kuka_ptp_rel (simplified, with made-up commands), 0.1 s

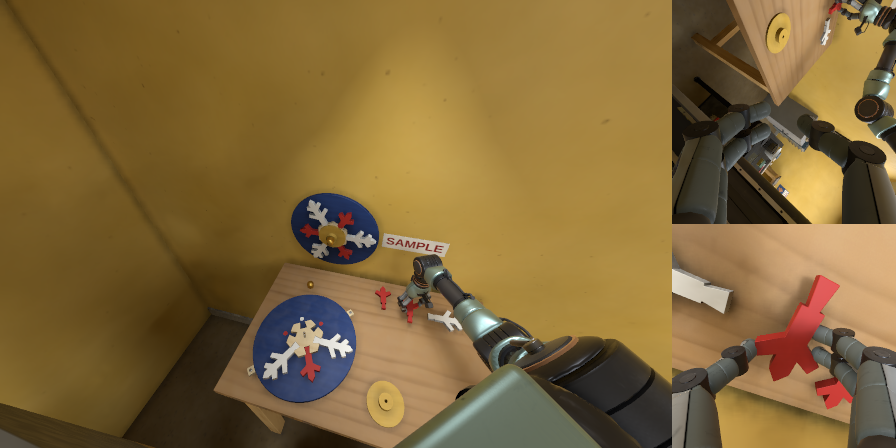R joints 9 35 65 36 -78 -92, 431 -516 890, 0 0 -100, 21 98 0, 49, tips 0 -32 145, 12 33 147, -12 34 146. L joints -49 -1 141 -123 94 -69, 155 35 1089, -4 -85 -53, 34 -51 79, 25, tips 0 21 145, 12 -20 147, -12 -20 147. Torso joints 917. Base. Head -26 39. Camera 128 -40 1690, 70 -34 -63, -44 -90 0

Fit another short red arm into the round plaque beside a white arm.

R: PTP_REL {A1 0.36, A2 -2.69, A3 2.79, A4 -2.92, A5 -2.15, A6 4.41}
R: GRIP(33.6)
L: GRIP(25.0)
